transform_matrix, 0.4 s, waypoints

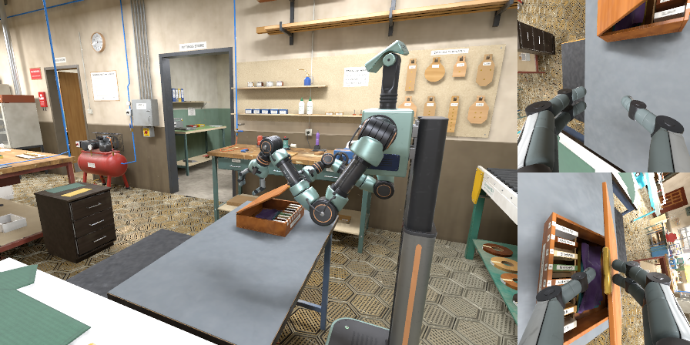R 483 -122 1020, 66 52 -55, 64 0 77, 23, tips 0 -20 146, 12 20 147, -12 20 147. L 565 229 1099, 52 -17 -84, -85 1 -53, 50, tips 0 34 146, 12 -33 147, -12 -33 147. Base. Camera 20 1282 1458, 41 -88 -24, -90 -43 0
right matrix: -0.395 0.643 0.656 0.483 0.856 -0.001 0.517 -0.122 0.333 0.766 -0.550 1.020; gripper: 0.023; thumb: 0.000 -0.020 0.146; index: 0.012 0.020 0.147; middle: -0.012 0.020 0.147
left matrix: -0.096 -0.848 0.522 0.565 -0.985 0.005 -0.173 0.229 0.144 -0.530 -0.836 1.099; gripper: 0.050; thumb: 0.000 0.034 0.146; index: 0.012 -0.033 0.147; middle: -0.012 -0.033 0.147
base: 0.000 0.000 0.000

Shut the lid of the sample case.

right matrix: -0.416 0.580 0.700 0.465 0.860 0.000 0.511 -0.120 0.297 0.814 -0.499 0.985; gripper: 0.022; index: 0.012 0.019 0.146; middle: -0.012 0.019 0.146
left matrix: -0.096 -0.848 0.522 0.566 -0.985 0.005 -0.173 0.230 0.144 -0.531 -0.835 1.098; thumb: 0.000 0.034 0.145; index: 0.012 -0.032 0.147
